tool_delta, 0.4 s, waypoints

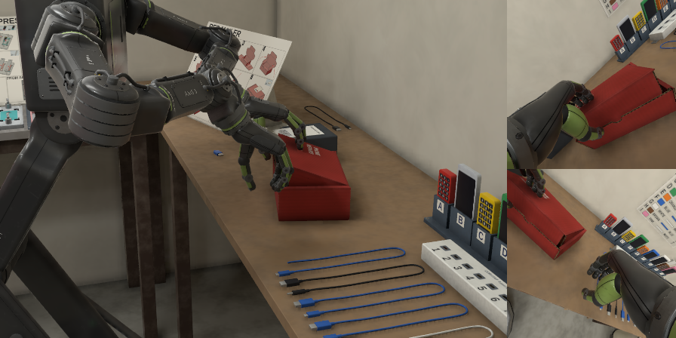R 15 542 1375, -1 100 1, 97 1 23, 29, tips 15 25 124, 21 69 125, 4 69 126, -13 69 121, -28 71 109. L 62 560 1628, 31 95 1, -95 31 -3, 61, tips 14 -10 125, 21 -85 125, 4 -86 125, -13 -84 122, -27 -87 109. Base. Camera 1471, 0 35 94, 100 1 0

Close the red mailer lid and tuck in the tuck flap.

R500500500500500500499t500500500i500500500m500499500r500499500l500500500 L500514520500500500497t501500500i500501500m500504500r500500500l500501500 B500500500
